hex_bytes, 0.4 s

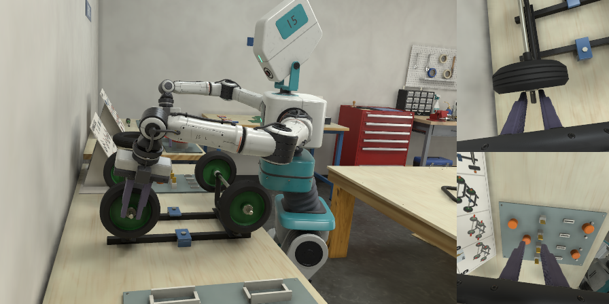R -254 378 1743, 6 95 -30, 98 0 22, 34. L -218 391 958, -24 94 25, 95 17 27, 26. Base. Camera 533, 2 22 98, 100 -8 0

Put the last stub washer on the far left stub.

800800800800800800CA17F87FC7FA800800800AEB800800800
